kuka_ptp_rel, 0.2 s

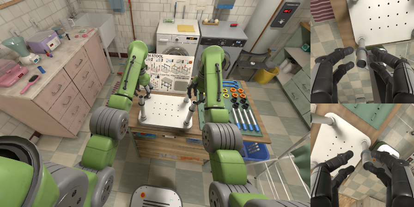R joints -6 17 68 33 75 -165 -134, 586 -150 274, 0 0 -100, -82 -57 1, 34, tips 19 -25 146, 18 25 147, -18 21 146, -18 -25 147. L joints -5 15 83 14 58 -145 142, 585 150 273, 0 0 -100, -18 -98 0, 35, tips 18 26 147, 18 -25 147, -18 -25 147, -18 25 147. Torso joints 808. Base. Head 8 52. Camera 111 9 808, 61 8 -79, 14 -99 0

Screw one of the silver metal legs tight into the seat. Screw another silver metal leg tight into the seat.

R: PTP_REL {A1 -0.03, A2 -0.31, A3 0.43, A4 -0.05, A5 0.08, A6 -0.10, A7 0.11}
R: GRIP(34.8)
R: SET_middle({middle_x 0.0, middle_y 1.2, middle_z -0.4})
L: PTP_REL {A1 0.00, A2 -0.31, A3 0.38, A4 0.03, A5 0.08, A6 -0.11, A7 0.08}
L: GRIP(34.5)
SET_base({forward -4.6, left 0.0, turn_left -0.01})
